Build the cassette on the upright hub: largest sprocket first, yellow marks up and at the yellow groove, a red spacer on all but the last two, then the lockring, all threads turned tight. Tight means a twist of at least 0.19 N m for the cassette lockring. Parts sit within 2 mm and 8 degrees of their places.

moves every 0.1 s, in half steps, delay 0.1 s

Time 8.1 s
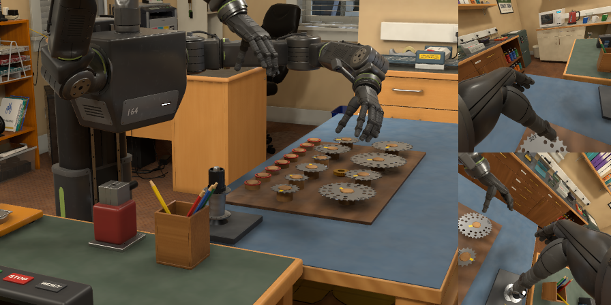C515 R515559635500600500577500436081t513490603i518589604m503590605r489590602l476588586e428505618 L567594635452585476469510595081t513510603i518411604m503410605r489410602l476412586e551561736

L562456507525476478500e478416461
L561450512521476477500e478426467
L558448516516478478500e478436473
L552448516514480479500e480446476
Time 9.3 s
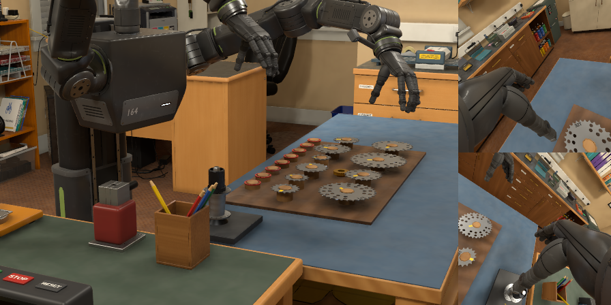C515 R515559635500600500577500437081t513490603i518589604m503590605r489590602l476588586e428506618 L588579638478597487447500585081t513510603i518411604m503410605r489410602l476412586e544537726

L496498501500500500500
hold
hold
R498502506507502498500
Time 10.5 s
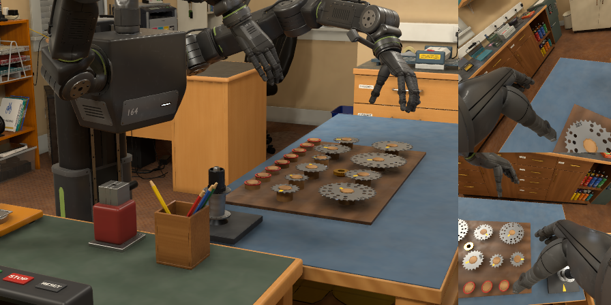C515 R523559655523576562553543427081t513490603i518589604m503590605r489590602l476588586e430508616 L588579638479597487447500585081t513510603i518411604m503410605r489410602l476412586e544536727

R579412559689618512500e518526480
R590398520705630525500e518528478
R598396475720636537500e519530476
R599410425732638547500
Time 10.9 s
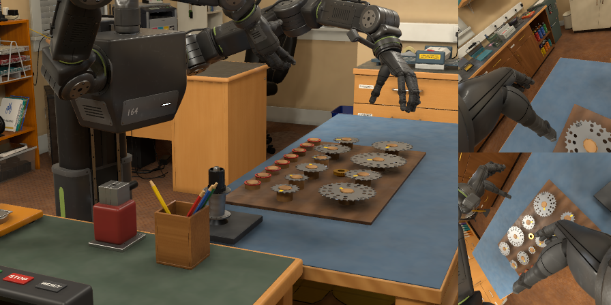C515 R535546665563511577519594471081t513490603i518589604m503590605r489590602l476588586e432510614 L588579638479597487447500585081t513510603i518411604m503410605r489410602l476412586e544536727

R593436380740638553500
R577474347746636555500
R556514327747636551500
R532554322745636544500e518536478
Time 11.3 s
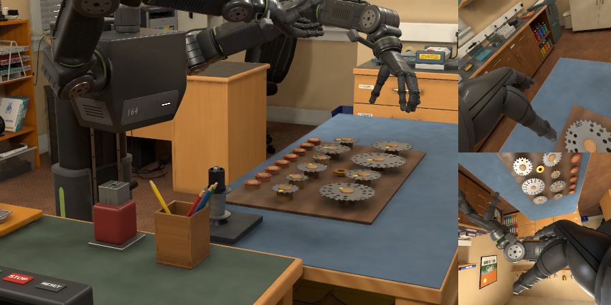C515 R553533644598487484521549585081t513490603i518589604m503590605r489590602l476588586e435516610 L588579638479597487447500585081t513510603i518411604m503410605r489410602l476412586e544536727

R506588332735636537500e518534480
R483612350720636531500e517534482
R463624376703636524500e516530486
R448628403679634522500e516528488
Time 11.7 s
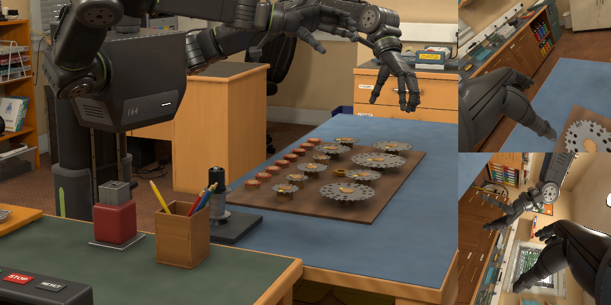C515 R555546619568551447573464558081t513490603i518589604m503590605r489590602l476588586e437520608 L588579638479597487447500585081t513510603i518411604m503410605r489410602l476412586e544536727

R438622429654628519500e515524490
R434612453630620519500e515522492
R436596470607606519500e514520494
R440578484584590519500e511516497
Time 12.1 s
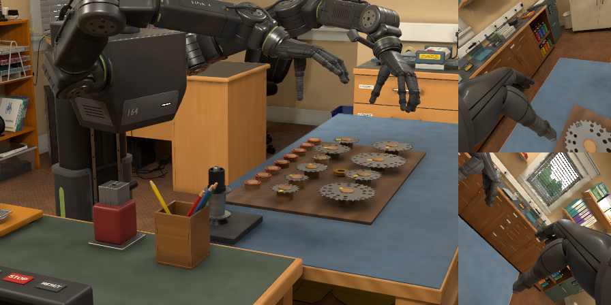C515 R544569607530595487581468451081t513490603i518589604m503590605r489590602l476588586e439524605 L588579638479597487447500585081t513510603i518411604m503410605r489410602l476412586e544536727

R450560493562572517500e511514497
R463540498542552514500e509510498
R475524501525532509500e508506500
hold
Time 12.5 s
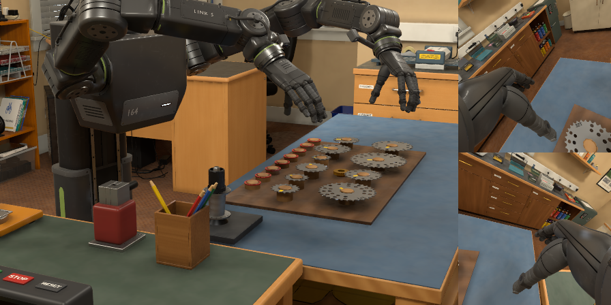C515 R537578606522597511557497418081t513490603i518589604m503590605r489590602l476588586e439526605 L588579638479597487447500585081t513510603i518411604m503410605r489410602l476412586e544536727

hold
hold
R498498499
hold
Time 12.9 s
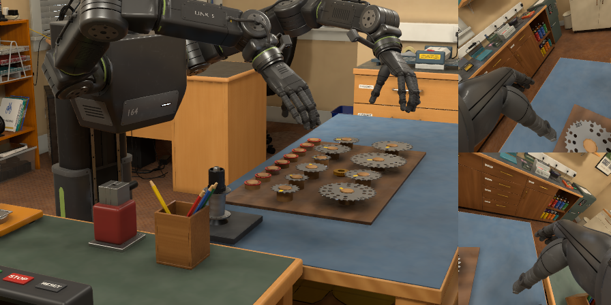C515 R536579606521597513553500415081t513490603i518589604m503590605r489590602l476588586e440526605 L588579638479597487447500585081t513510603i518411604m503410605r489410602l476412586e544536727

hold
Lm500501500
Li498500500m500513500r500507501l500501501
Li497500500m500540488r500532497l501517506
Li496500500m501547471r501553476l505544499
Li497500500m502536460r502547460l506553476
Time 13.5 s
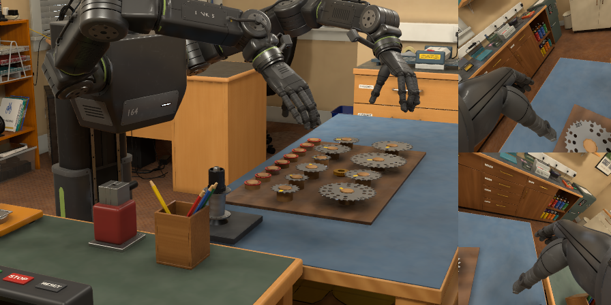C515 R536579606521597513553500415081t513490603i518589604m503590605r489590602l476588586e440526605 L588579638479597487447500585074t513510603i516411604m503438601r489430602l477422590e544536727

Lm502516468r502524458l504536460
Li499500500r501505475
Ll500499485
Lr500500497l500500496
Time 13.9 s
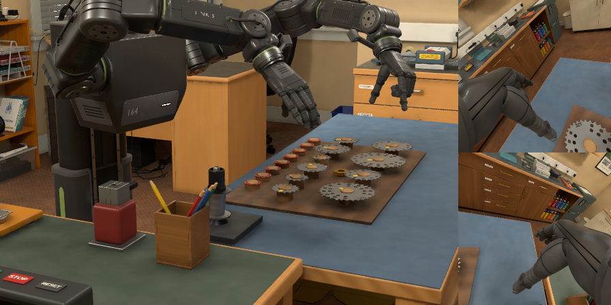C515 R536579606521597513553500415081t513490603i518589604m503590605r489590602l476588586e440526605 L588579638479597487447500585061t513511603i513411604m505463563r492466558l482467553e544536727

Rm500499500 Ll501500498
Ri498500500m500487500r500493501l500499501
Ri497500500m500460488r500468497l501483506
Ri496500500m501453471r501447476l505456499 Ll500500499
Ri497500500m502463460r502454458l506447476
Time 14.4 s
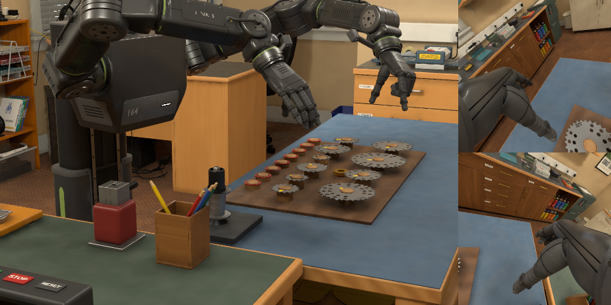C515 R536579606521597513553500415079t513490603i516589604m503574604r489580603l477584588e440526605 L588579638479597487447500585061t513511603i513411604m505463562r492466556l482467551e544536727

Rm502484468r502475460l504464460
Ri499500500r500496477
Rr500499494l500501485
Rr500500496l500501495
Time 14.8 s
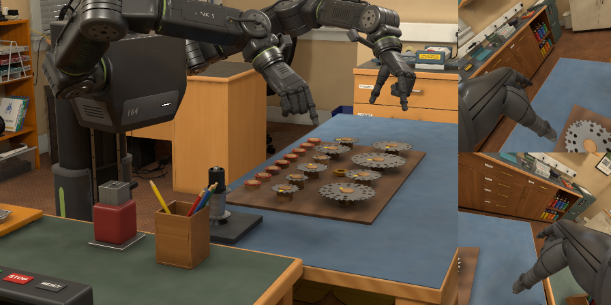C515 R536579606521597513553500415061t513489603i513589604m505537563r491534559l482533553e440526605 L588579638479597487447500585061t513511603i513411604m505463562r492466556l482467550e544536727

Rr501500498l500500498 B500502504
Rr501500498 B500507515
Rr500500499 B499515530
Rr500500499 B498522545
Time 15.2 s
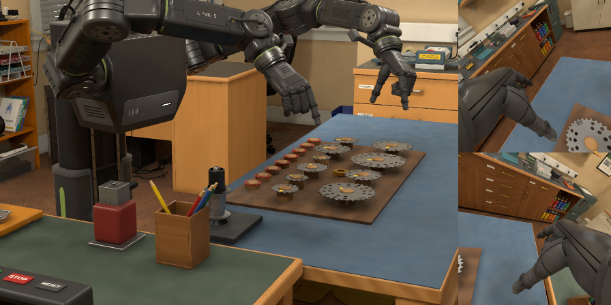C515 R538579608521597514555500416061t513489603i513589604m505537562r492534557l482533551e443526606 L589579641479597487445500584061t513511603i513411604m505463562r492466556l482467550e544536730

B497528556
L501500511 B496532565
B496534569
B496534569
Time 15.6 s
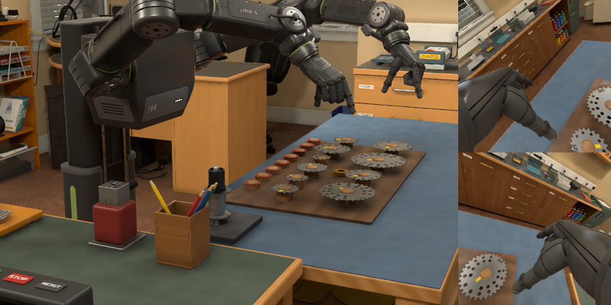C515 R561579638518597517568500426061t513489603i513589604m505537562r492534556l482533551e466526620 L606579680482597483432500574061t513511603i513411604m505463562r492466556l482467550e546536759

B497532564
B497527557
B498522546
B498515531
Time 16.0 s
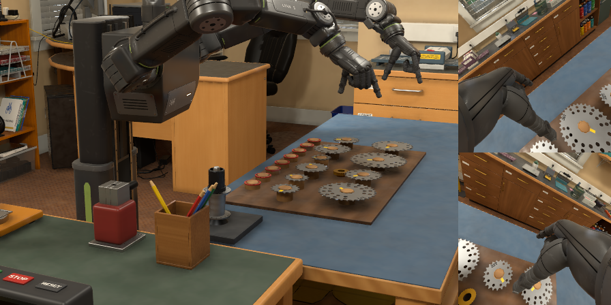C515 R582579682514597520582500442061t513489603i513589604m505537562r492534556l482533551e494526645 L617579732485597479418500558061t513511603i513411604m505463562r492466556l482467550e541536798

B499508515
hold
hold
hold
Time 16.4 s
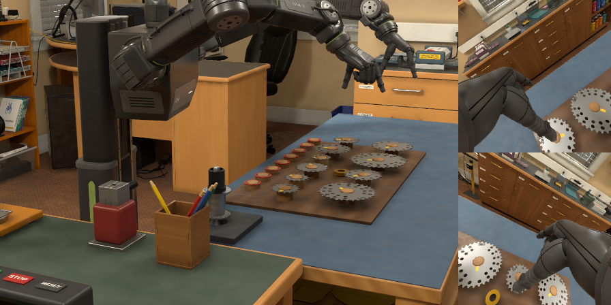C515 R584579690513597521584500446061t513489603i513589604m505537562r492534556l482533551e497526648 L617579742487597479416500554061t513511603i513411604m505463562r492466556l482467550e540536803

hold
hold
hold
hold
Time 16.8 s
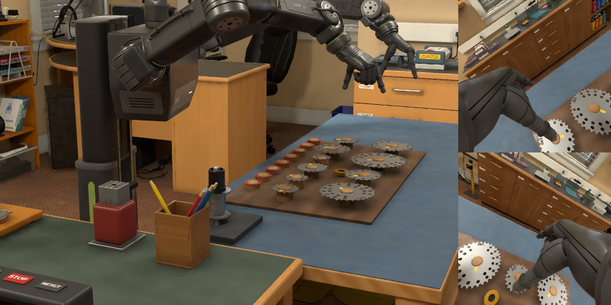C515 R584579690513597521584500446061t513489603i513589604m505537562r492534556l482533551e497526648 L617579742486597479416500554061t513511603i513411604m505463562r492466556l482467550e540536803

hold
R501526504t500504501i500496501 L492526492t500496501i500504501
R505556512t500505501i500495501 L488556484t500495501i500505501e511530505
R511588520t500504501i500497501 L484588477t500496501i500503501e513540506
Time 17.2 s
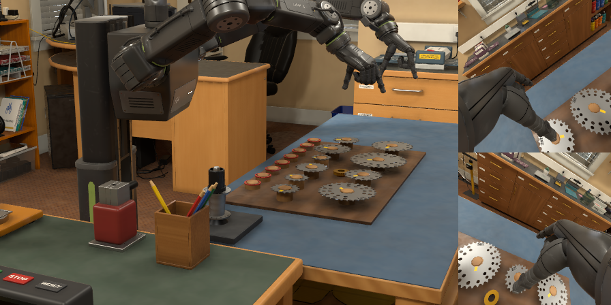C515 R584580690513597521584500446060t513490603i513588604m505537562r492534556l482533551e498526648 L617580741486597479416500554060t513510603i513412604m505463562r492466556l482467550e540536803

R515608523t500503501i500497501 L483606472t500497501i500503501e516548502
R516620525t500507502i500492502m500500499r500500499l501500499 L480618468t500493502i500508502m500500499r500500499l500500499e517556498
R516624525t500503500i500497500m499500500l501500500 L476624465t500497500i500503500m499500500l501500500
R514624525t500503500i500498500m499500500 L476624465t500497500i500502500m499500500l501500500
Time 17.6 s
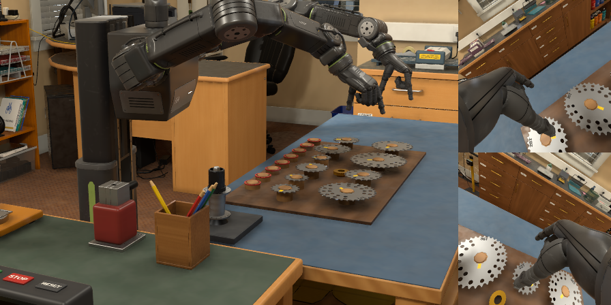C515 R587598694513597520584500446049t513497605i513580606m505537562r492534556l482533550e505535652 L615598736486597479416500554049t513503605i513420606m505463562r492466555l482467550e543545804

R512622524t500506501i500495501m500500498r500500498l500500498e543566532 L476620466t500494501i500505501m500500498r500500498l500500499
R511612522t500498499i500501499m501500500r500500501l500499500 L479610469t500502499i500499499m501500500r500500501l499500500
R509598519t500501500i500498500r500500501l500499500e531568523 L482598474t500499500i500502500r500500501
R507580512t500506500i500494500m500500499r500501499l500500499e524572511 L486582482t500494500i500506500m500500499r500499499l500500499
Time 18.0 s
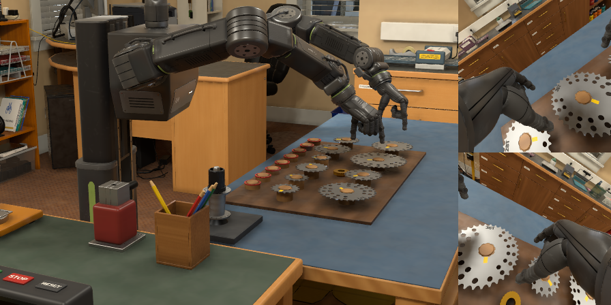C515 R590617698513597521584500446045t513500605i513578606m505537561r492533555l482533549e511545656 L612617731486597479416500554045t513500605i513422606m505463561r492467555l482467549e545553801

R504564509t500498499i500503499m500500501r500501500l500501500 L489564489t500502499i500497499m500500501r500499500l501500501
R501540504 L492540492
R498522501r500500501l500500501 Lr500500501
hold
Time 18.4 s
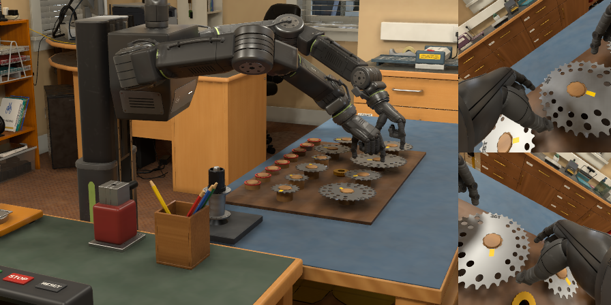C515 R591627699513597521584500446047t513499605i513580605m505537562r492534555l482533550e513552657 L610627729486597479416500554047t513501605i513420605m505463562r492466555l482467550e546557799

hold
hold
R498498499
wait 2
L496498501
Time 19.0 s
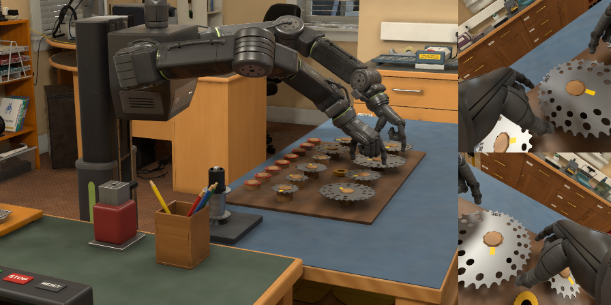C515 R591627699513597521584500446049t513497604i513581605m506537563r492534555l482533550e513553657 L610627729486597479416500554049t513503604i513419605m506463563r492466555l482467550e546557799

R498496501
hold
L498498501
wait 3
R498512499 L496510501
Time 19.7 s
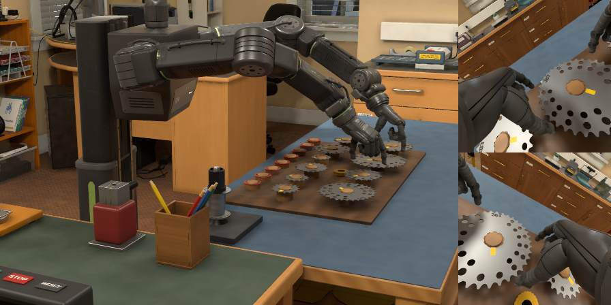C515 R591627699513597521584500446049t513497604i513581605m506537563r492534555l482533550e513552657 L610627729486597479416500554049t513503604i513419605m506463563r492466555l482467550e546557799

R498526499 L496524501
R498532499 L496532499
R498530499 L496530499e504518485
R496522501e502526499 L496520499e503514488
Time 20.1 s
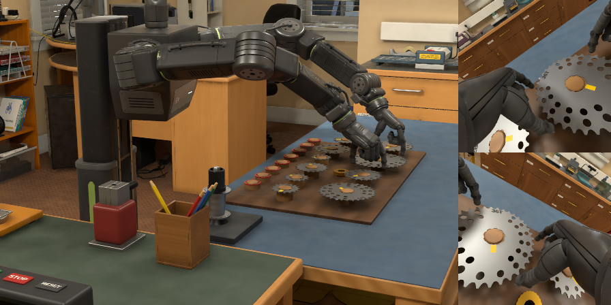C515 R591631699513597521584500446049t513497604i513581605m506537563r492534555l482533550e514555658 L610632730486597479416500554049t513503604i513419605m506463563r492466555l482467550e546560798

hold
hold
hold
hold
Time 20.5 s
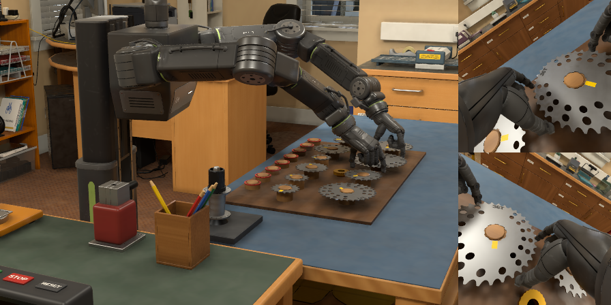C515 R591633700513597521584500446049t513497604i513581605m506537563r492534555l482533550e514557657 L610633730486597479416500554049t513503604i513419605m506463563r492466555l482467550e546560798

hold
R501498502 L495498496
R503498505501502498500 L494498492
R504498507 L492498490
R504496507e503514505 L491496489
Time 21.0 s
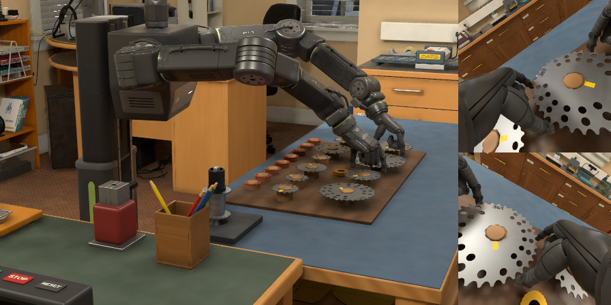C515 R591633700514597521584500445049t513497604i513581605m506537563r492534555l482533550e514558658 L610633729486597479416500554049t513503604i513419605m506463563r492466555l482467550e546560797

R502484507e501514498 L492484492
R498470501e495504488 L490472491
R485458488500498500500i500499501 L479458484i500501501e499480502
R471448471500496500500t502501501 L465446470500498500500t502499501e496472505
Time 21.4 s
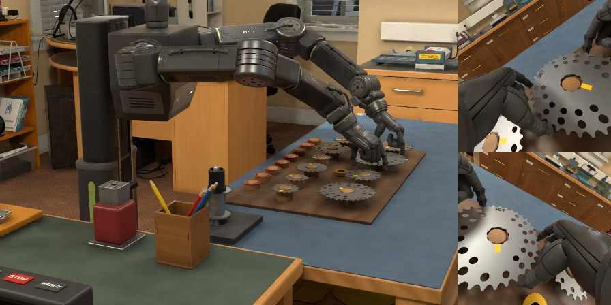C515 R591630700514597521584500445051t511496604i512583605m506537563r492534555l482533550e514558656 L609630727486597479416500554051t511504604i512417605m506463563r492466555l482467550e546557798

R453440452500494500500i501498501 L445440452500496500500e496464501
R439436434500492500500t503502501 L431434435501494498500t503498501i501502501e495460496
R428434422500492500500 L421432426501492498500i501501500e494460490
R423434417502492501500 L416432421500492500500t501500500e495462482
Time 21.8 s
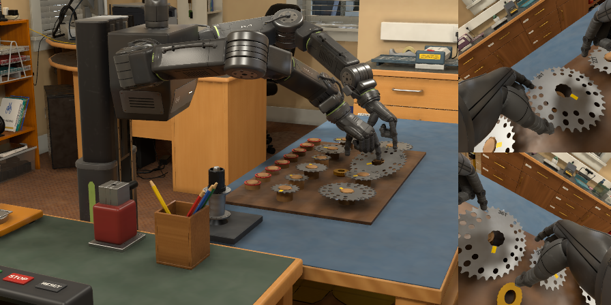C515 R585622693514597521585499448049t513497605i513581606m506537563r492534555l482533550e509553648 L601622720487597479415500552049t513503605i512419606m506463563r492466555l482467550e545552798

R422432414502492501500t499500500 L414432421500492500500t499500500
R422432414499490502500 L414432421500492500500i500499500
R421432416499490502500 L412432420500490500500
R421434416499490502500e397474428 L413434422500490500500
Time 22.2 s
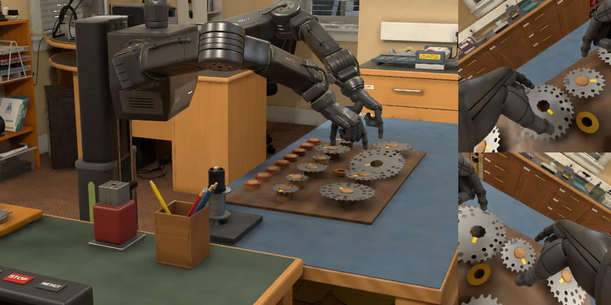C515 R572610678513597522588499452049t512497605i513581606m506537563r492534555l482533550e491545630 L587610706489597479412500548049t512502605i513419606m506463563r492466555l482467550e543542793

R426438422499492502500 L418438428500492500500
R432442430500492500500 L425442434498494499500e483456450
R442450441 L436450445498494499500e484462454
R453460452499494502500 L448460455e486470461
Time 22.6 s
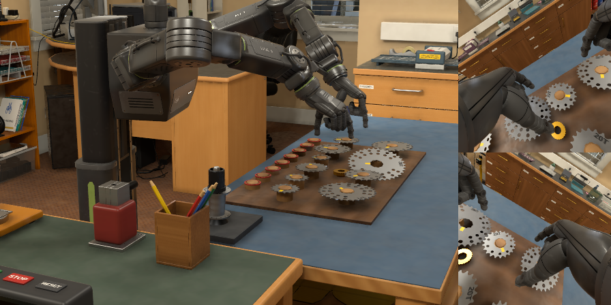C515 R561601666512597522590499456049t512497605i513581606m506537563r492534555l482533550e476543621 L575601695490597478410501544049t512502605i513419606m506463563r492466555l482467550e540535785

R467474470 L466474472
L481486486
R493494496
hold
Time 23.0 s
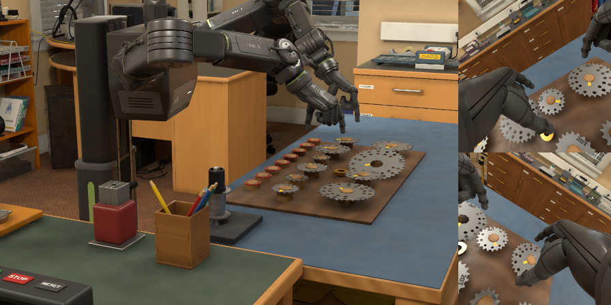C515 R557598662511597523590500457049t512497605i513581606m506537563r492534555l482533550e470543618 L571598691490597478410501543049t512502605i513419606m506463563r492466555l482467550e539532783

R498496501500500500500
hold
hold
hold
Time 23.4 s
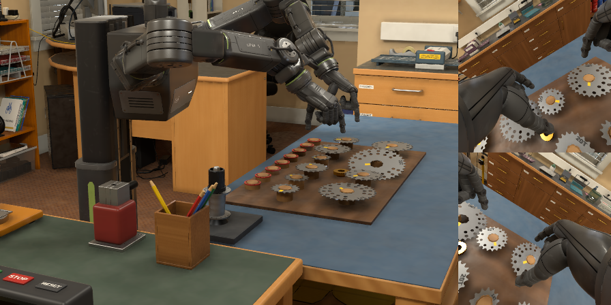C515 R557598662511597523590500457049t512497605i513581606m506537563r492534555l482533550e470543618 L570598691490597478410501543049t512502605i513419606m506463563r492466555l482467550e539532782

L499498504
R499500504 L501498504
hold
hold
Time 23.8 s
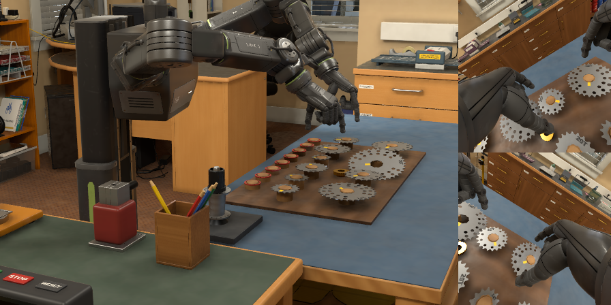C515 R557598662511597523590500457049t512497605i513581606m506537563r492534555l482533550e470543618 L571598691490597478410501543049t512502605i513419606m506463563r492466555l482467550e539532783

R499498504
hold
L497500503
hold
Lt504498500i500498499m500500501
Lt527482500i501491497m499501512r500501506l500500501
Lt546459489i505474488m498476538r499495527l499500512
Lt544438473i507467481m498432537r495461545l493483533
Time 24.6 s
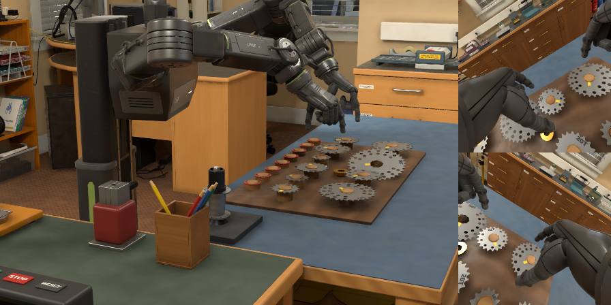C515 R557598662511597523590500457049t512497605i513581606m506537563r492534555l482533550e470543618 L571598691490597477410501543046t519499606i513416605m505464565r492466556l482467551e539532783

Lt516431461i508471479m499414513r495423528l486448531
Lt490445465m500433490r495422503l485434511
Lt483468478m501469484l488449493
Lt493490492i500501501m500493494r499486492l496481492
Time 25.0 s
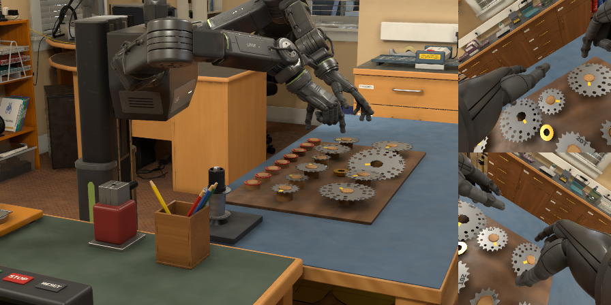C515 R557598662511597523590500457049t512497605i513581606m506537563r492534555l482533550e470543618 L571598691490597478410501543031t559426571i521381584m503384597r487400598l470424587e539532783

Lt497503503i495519517m500516509r500503502l499496497
Lt496517510i492546526m499556513r502540513l502517509
Lt486529511i493570520m501581486r504573494l509547505
Lt476537503i497561508m502567465r505570468l514562482
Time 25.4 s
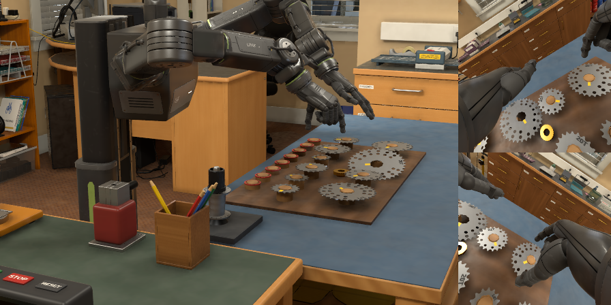C515 R557598662511597523590500457049t512497605i513581606m506537563r492534555l482533550e470543618 L571598691490597478410501543010t548419568i517397597m503397602r486395595l467406580e539532783

Lt475533496m502533463r505542456l512546467
Ll508519470
Lt491511498i501505498m500503493r500502488
Lt497503499i501504499m500500495l501501495
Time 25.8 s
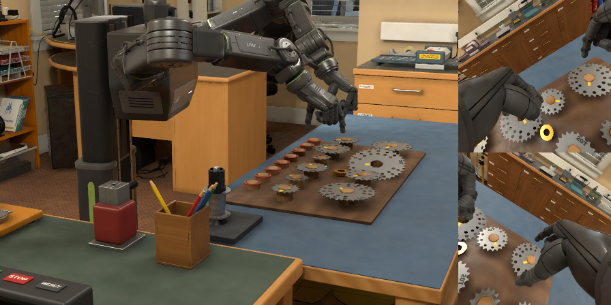C515 R557598662511597523590500457049t512497605i513581606m506537563r492534555l482533550e470543618 L571598691490597478410501543000t523458570i514457606m505463567r491466559l481467557e539532783

R506504508500502500500 L510504509502500499500t498502498i500502500l500500496
R523512521500504500500 L529514522509502498500i500502500
R542524534500506500500 L554526538514504494500t499501499i500501500
R558534545500508500500 L576538550519506491500t499500500
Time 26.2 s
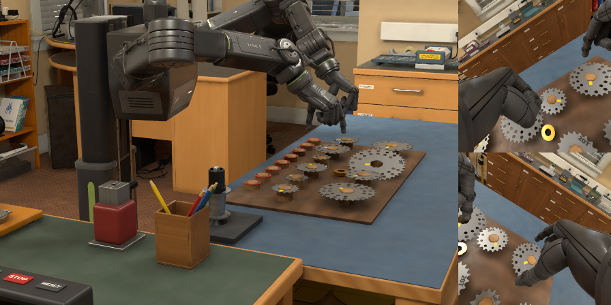C515 R558598663511597523590500457049t512497605i513581606m506537563r492534555l482533550e472543619 L572598692490597479410500543000t519462568i515460605m505463562r491466556l481468551e540533783

R569540552500510500500 L588546559522506489500
R572542555500510500500e592506558 L591550562522506489500e515536500
R572542557501510498500 L586556563522506489500
R568540554499510498500 L577564560520506489500
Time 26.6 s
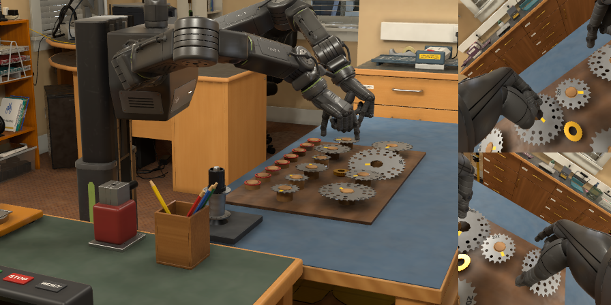C515 R570605671511597522588501452049t512497605i513581606m506537563r492534555l482533550e488543628 L587606702495600491412500547000t518463568i515461604m505463562r491466556l481468550e542539784

R563536550499510498500 L562568554515506490500
R556532544499510498500 L542570545e518560511
R546526537501508498500 L525566536e515556514
R535522530501506498500 L515556529
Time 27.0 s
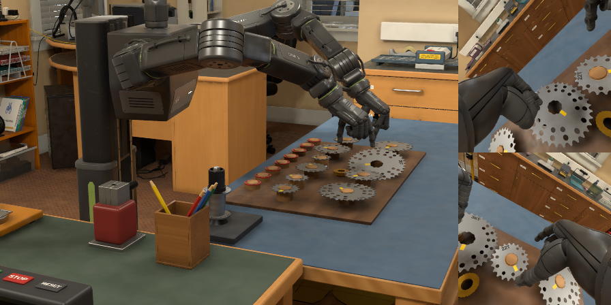C515 R579610678513597521585500448049t512497605i513581606m506537563r492534555l482533550e497545635 L596616709499600499413500549000t518463568i515461604m505463562r491466556l481468550e544545785

R525514521501504498500 L507542521
hold
R505502505
hold
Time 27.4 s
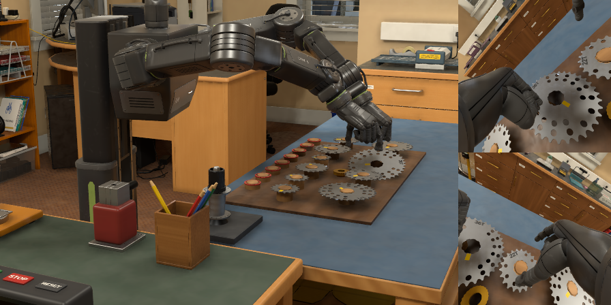C515 R584614681513597521584500445049t512497605i513581606m506537563r492534555l482533550e502548640 L599624713500600500413500549000t518463568i515461604m505463562r491466556l481468550e545551787

hold
hold
L501510498
L504520495502500499500
L502524494
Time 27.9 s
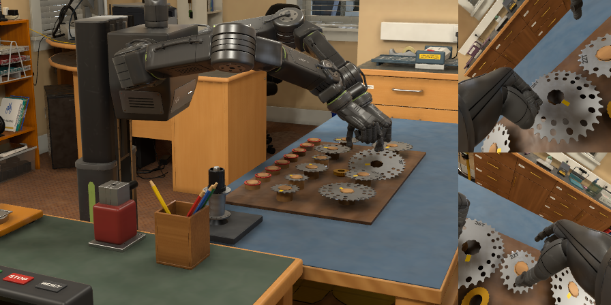C515 R585614682514597521584500445049t512497605i513581606m506537563r492534555l482533550e502548640 L599624713500600500413500549000t518463568i515461604m505463562r491466556l481468550e545551787

L501522498
L498516499
L499510504
L499508504
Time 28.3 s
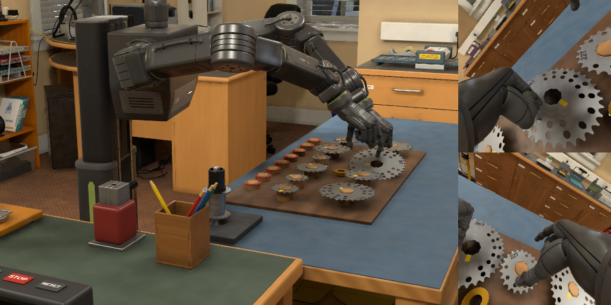C515 R585614682514597521584500445049t512497605i513581606m506537563r492534555l482533550e502548640 L599628712500600501413500549000t518463568i515461604m505463562r491466556l481468550e546554785

L498506506
L500504506
L499504510
L502506515i499499500
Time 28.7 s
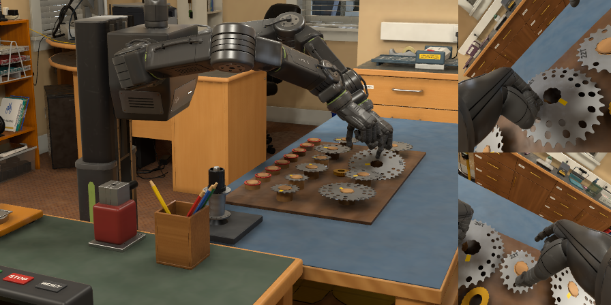C515 R585614681514597521584500445049t512497605i513581606m506537563r492534555l482533550e502548640 L600629712501600501413500550000t518463568i515461604m505463562r491466556l481468550e546554785

L503506519i499498501
L505504520
L505504520
L502504515i499497501
